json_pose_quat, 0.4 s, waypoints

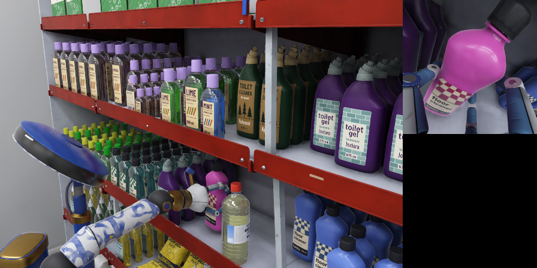R 356 339 144, 68 70 -21, 72 -70 1, 67, tips 0 -62 146, 20 22 144, -26 21 144. Camera 419 -860 696, -10 96 -27, 99 10 -1
{"arm": {"position": [0.356, 0.339, 0.144], "rotation": [0.242, -0.714, -0.305, -0.582], "gripper": 0.067, "thumb": [0.000, -0.062, 0.146], "index": [0.020, 0.022, 0.144], "middle": [-0.026, 0.021, 0.144]}}

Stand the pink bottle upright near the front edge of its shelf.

{"arm": {"position": [0.318, 0.286, 0.144], "rotation": [0.231, -0.718, -0.314, -0.576], "gripper": 0.053, "thumb": [0.000, -0.042, 0.145], "index": [0.014, 0.007, 0.141], "middle": [-0.019, 0.011, 0.142]}}
